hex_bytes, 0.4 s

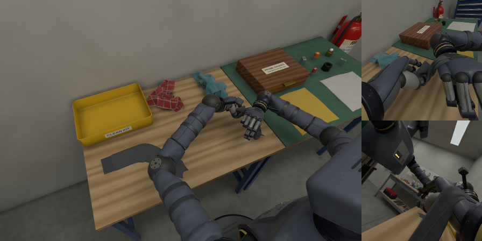R 273 738 452, -46 56 -69, -31 -83 -46, 10, tips 15 35 124, 23 59 125, 6 59 125, -10 40 66, -22 39 60. L 250 758 582, 48 86 -15, -34 3 -94, 6, tips 22 -48 121, 23 -94 127, 5 -45 124, -10 -43 56, -22 -42 51. Base. Camera 875, -1 81 59, 100 1 0

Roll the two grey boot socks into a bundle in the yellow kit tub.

80382E7DF800800800E5F80080080080080080080080080080080080080080080081D7FC7CD800800800FFF800800800800800800800800800800800800800800800800800800
